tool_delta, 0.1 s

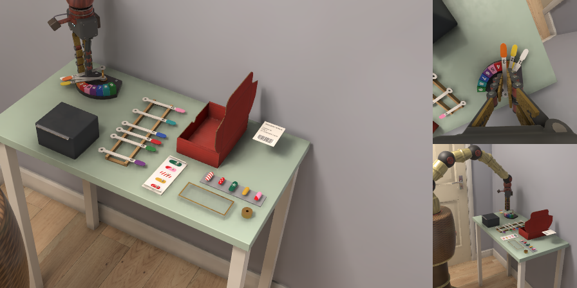R -305 970 1413, 1 100 0, -58 0 81, 8. Camera 1043, 5 66 75, 100 -8 0

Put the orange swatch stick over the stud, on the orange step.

R499500504500500500492
